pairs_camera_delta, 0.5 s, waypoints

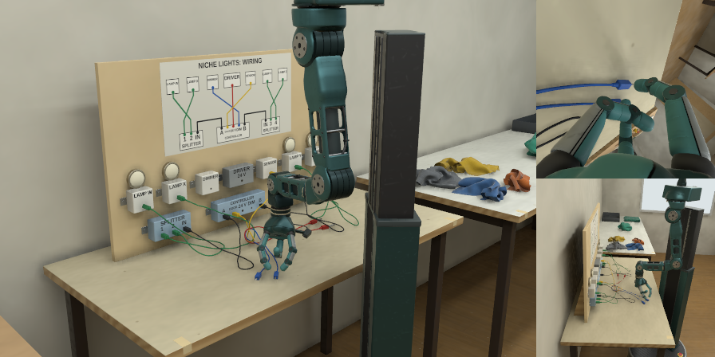R 24 253 1675, -9 91 -40, -12 -41 -90, 35, tips 0 30 106, 20 12 152, -20 12 153. Base. Camera 735, -1 -96 -28

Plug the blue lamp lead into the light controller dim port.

position x=+0 y=+18 z=+6 rotation rx=+0.1 ry=-0.1 rz=+0.0 grip=-1 thumb thumb_x=+0 thumb_y=+0 thumb_z=-1 index index_x=+0 index_y=+0 index_z=+0 middle middle_x=+0 middle_y=+0 middle_z=+0 | base forward=+0 left=+0 turn_left=+0.0
